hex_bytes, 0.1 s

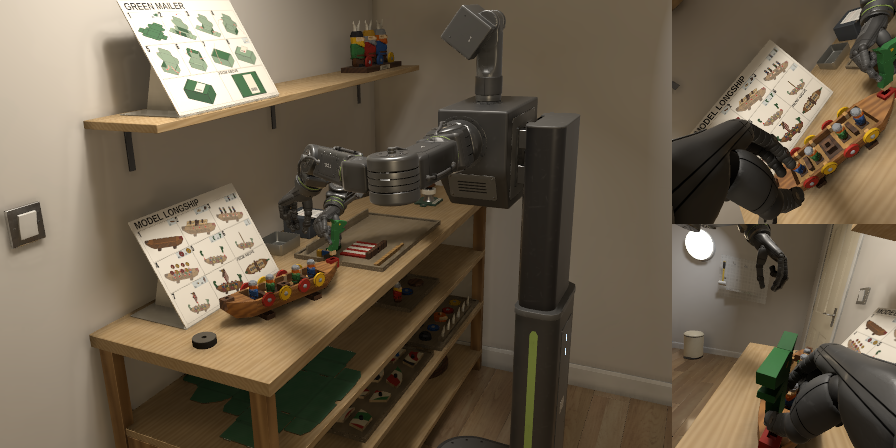R -31 606 1736, 20 78 -59, -68 -32 -65, 10, tips 13 24 104, 13 55 105, 5 38 53, -9 36 48, -18 35 43. L -106 480 1487, 0 100 0, 70 0 -71, 19, tips 13 -24 104, 20 -55 105, 5 -55 106, -8 -33 55, -18 -33 50. Base. Camera 1574, -1 30 95, 100 4 0

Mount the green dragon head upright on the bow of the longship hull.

800800800800800800FFF800800800800800800800800800800800800800800800800800800800800800C38800800800800800800800800800800800800800800800800800800
